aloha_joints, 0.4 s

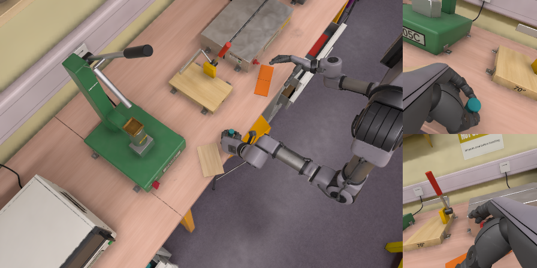R joints -23 -2 90 -79 23 126, 408 -111 104, 42 73 -54, 91 -33 25, 96, tips 15 -12 123, 26 105 124, 5 106 125, -16 106 122, -40 102 103. L joints -17 6 100 26 -33 43, 428 233 34, 34 -67 -66, -82 -56 15, 8, tips 13 -29 124, 22 -61 125, 5 -44 67, -11 -40 59, -27 -37 54. Torso joints 771. Base. Camera 202 734 1291, 24 -31 -92, -80 -60 -1
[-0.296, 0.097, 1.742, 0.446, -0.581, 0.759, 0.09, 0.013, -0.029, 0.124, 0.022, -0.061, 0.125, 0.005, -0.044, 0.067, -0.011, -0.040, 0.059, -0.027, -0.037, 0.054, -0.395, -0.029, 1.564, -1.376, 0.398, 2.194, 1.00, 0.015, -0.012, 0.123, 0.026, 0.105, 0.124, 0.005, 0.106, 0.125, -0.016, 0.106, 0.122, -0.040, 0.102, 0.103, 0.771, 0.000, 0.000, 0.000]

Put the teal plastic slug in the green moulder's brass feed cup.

[-0.308, 0.111, 1.805, 0.401, -0.621, 0.832, 0.00, 0.017, -0.048, 0.118, 0.020, -0.042, 0.118, 0.005, -0.044, 0.064, -0.011, -0.041, 0.056, -0.027, -0.038, 0.052, -0.395, -0.029, 1.564, -1.377, 0.398, 2.195, 1.00, 0.015, -0.012, 0.123, 0.026, 0.105, 0.124, 0.005, 0.106, 0.125, -0.016, 0.106, 0.122, -0.040, 0.102, 0.103, 0.771, 0.000, 0.000, 0.000]
